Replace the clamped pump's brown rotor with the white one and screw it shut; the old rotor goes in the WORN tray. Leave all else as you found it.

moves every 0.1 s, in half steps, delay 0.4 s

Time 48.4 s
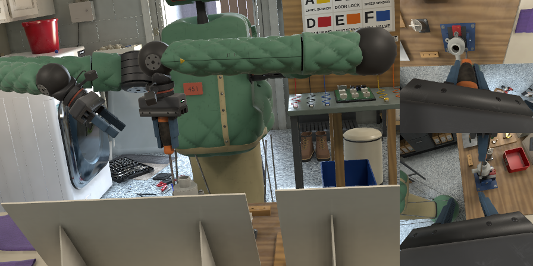C516 R436588592571570491487500401055e307546684 L469595569500600500405500533029e595548568

L503492503500388500500
L503490503500440500500
L503492503500528500500
L502494501500592500500e492522493
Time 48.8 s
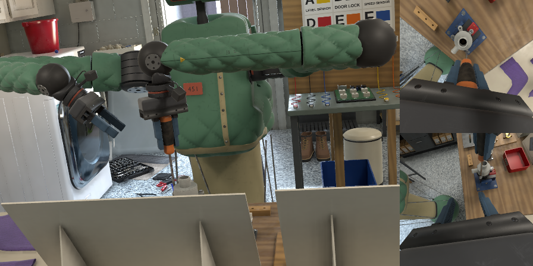C516 R436588592571570490487500401055e307546684 L469595570500600500411500454029e595544569

L502498501500610500500
L502496501500616500500
L501498503500616500500e492528493
L502496501500614500500
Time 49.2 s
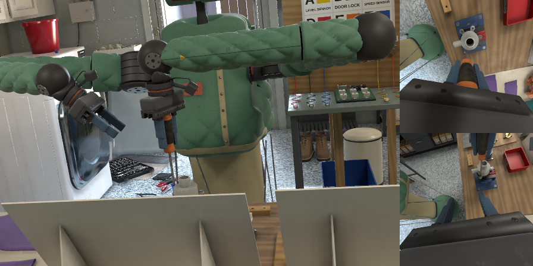C516 R436588592571570490487500401055e307546684 L469594570500600500433500426029e595541569

L501496503500614500500
L501498503500614500500e492528493
L501498503498614499500
L501496503498612499500e491518495
